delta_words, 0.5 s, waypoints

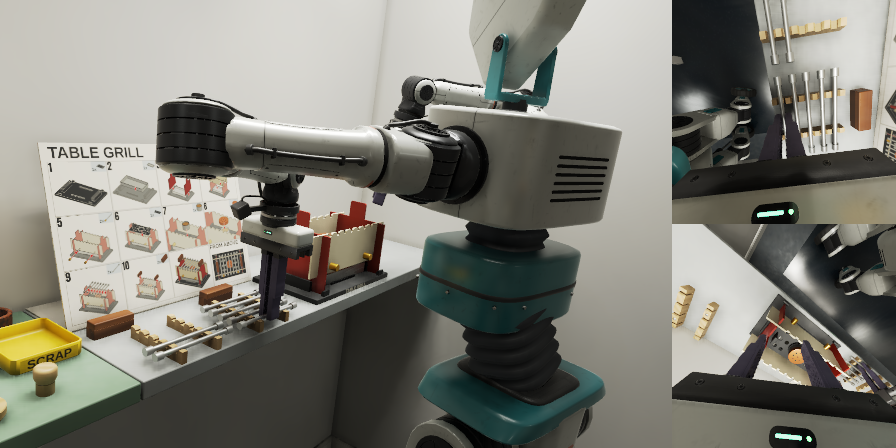R 124 192 1235, -22 98 2, -7 1 -100, 66. L -78 372 904, 0 100 1, -83 -1 56, 7. Base. Camera 397, 2 21 98, 99 -12 0

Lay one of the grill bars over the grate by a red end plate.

R right 78 down 12 away 69 tipnear 1 tipright 8 L right 19 up 71 away 36 cw 12 close 7 B500500500
